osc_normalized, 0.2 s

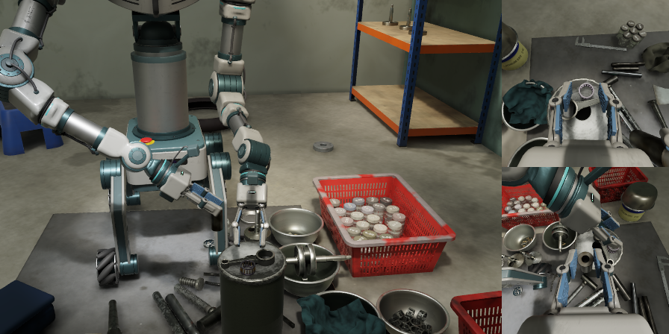R 450 108 360, 16 80 -58, 98 -18 1, 28. L 539 176 308, 70 -19 -69, -25 -97 1, 46. Camera 1444 0 906, -90 18 -41, 19 98 0

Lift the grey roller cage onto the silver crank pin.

[-0.004, -0.037, 0.063, 0.000, 0.000, 0.000, 1.00, -0.001, -0.014, -0.067, 0.010, -0.002, -0.001, 0.04]
